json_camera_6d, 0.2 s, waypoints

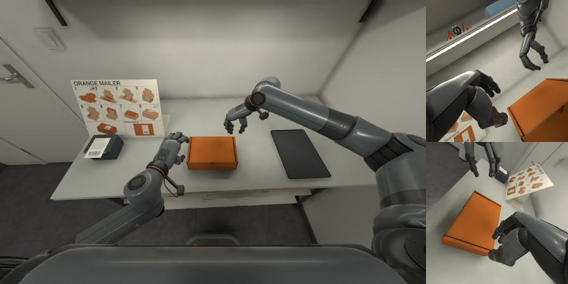R 103 -51 638, 13 64 76, -96 -10 25, 24, tips 16 27 124, 25 67 125, 6 67 125, -14 67 121. L -116 27 556, 19 1 98, -13 99 2, 48, tips 17 -15 123, 26 -79 125, 6 -80 124, -15 -79 121. Base. Head 0 52. Camera 1445, 0 -62 -79
{"right": {"position": [0.103, -0.051, 0.638], "rotation": [-0.235, 0.765, -0.599, -0.963, -0.102, 0.248], "gripper": 0.024, "thumb": [0.016, 0.027, 0.124], "index": [0.025, 0.067, 0.125], "middle": [0.006, 0.067, 0.125], "ring": [-0.014, 0.067, 0.121]}, "left": {"position": [-0.116, 0.027, 0.556], "rotation": [0.972, 0.135, -0.191, -0.133, 0.991, 0.020], "gripper": 0.048, "thumb": [0.017, -0.015, 0.123], "index": [0.026, -0.079, 0.125], "middle": [0.006, -0.080, 0.124], "ring": [-0.015, -0.079, 0.121]}, "base": [0.000, 0.000, 0.000], "head": [-0.001, 0.908]}

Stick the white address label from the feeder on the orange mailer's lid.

{"right": {"position": [0.104, -0.048, 0.632], "rotation": [-0.255, 0.764, -0.593, -0.951, -0.090, 0.294], "gripper": 0.024, "thumb": [0.017, 0.027, 0.124], "index": [0.025, 0.067, 0.124], "middle": [0.006, 0.067, 0.125], "ring": [-0.014, 0.067, 0.121]}, "left": {"position": [-0.165, 0.025, 0.548], "rotation": [0.958, 0.181, -0.223, -0.154, 0.979, 0.135], "gripper": 0.042, "thumb": [0.017, -0.020, 0.123], "index": [0.026, -0.075, 0.124], "middle": [0.006, -0.077, 0.124], "ring": [-0.016, -0.077, 0.121]}, "base": [0.000, 0.000, 0.000], "head": [-0.002, 0.907]}
